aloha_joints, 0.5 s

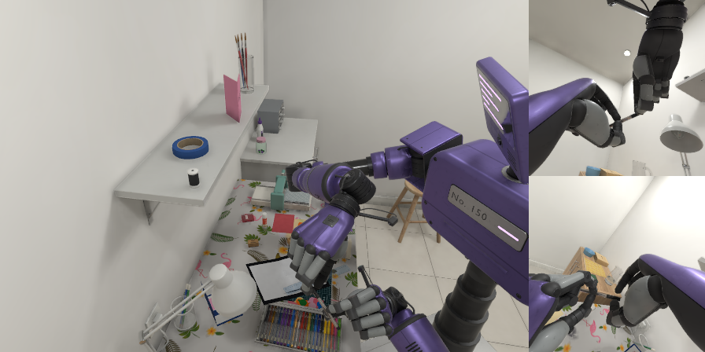R joints 76 32 -57 130 38 -83 53, 704 -29 353, 37 20 -91, 78 46 42, 8, tips 29 57 196, 31 108 198, 11 75 124, -18 72 107, -39 71 96. L joints 37 12 -76 112 -92 -94 107, 684 31 318, 100 0 7, 6 -52 -85, 0, tips 27 -68 196, 32 -92 198, 12 -79 110, -17 -75 98, -39 -74 89. Torso joints 392. Camera 1043 527 1149, -28 -79 -54, -94 34 -1
[0.653, 0.210, -1.325, 1.949, -1.610, -1.640, 1.867, 0.00, 0.027, -0.068, 0.196, 0.032, -0.092, 0.198, 0.012, -0.079, 0.110, -0.017, -0.075, 0.098, -0.039, -0.074, 0.089, 1.319, 0.552, -0.993, 2.269, 0.663, -1.451, 0.917, 0.05, 0.029, 0.057, 0.196, 0.031, 0.108, 0.198, 0.011, 0.075, 0.124, -0.018, 0.072, 0.107, -0.039, 0.071, 0.096, 0.392]

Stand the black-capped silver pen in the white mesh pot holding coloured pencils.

[0.636, 0.123, -1.360, 1.864, -1.569, -1.613, 2.124, 0.00, 0.034, -0.088, 0.184, 0.034, -0.080, 0.193, 0.011, -0.079, 0.110, -0.018, -0.075, 0.097, -0.038, -0.074, 0.088, 1.174, 0.759, -0.830, 2.289, 0.895, -1.283, 0.957, 0.05, 0.029, 0.057, 0.196, 0.030, 0.108, 0.198, 0.011, 0.076, 0.130, -0.017, 0.071, 0.114, -0.037, 0.069, 0.104, 0.393]
